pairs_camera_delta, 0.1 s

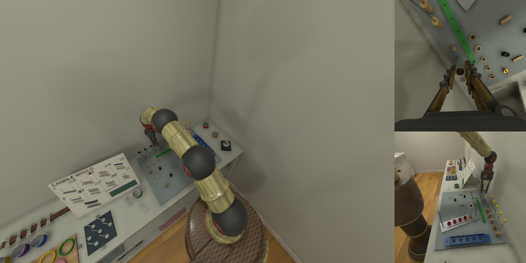R -351 96 1119, 0 65 76, 16 75 -64, 25. Base. Camera 1054, 1 -65 -76

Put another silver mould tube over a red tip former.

position x=+6 y=-19 z=-23 rotation rx=-0.1 ry=-0.2 rz=+0.2 grip=-7 | base forward=+0 left=+0 turn_left=+0.0
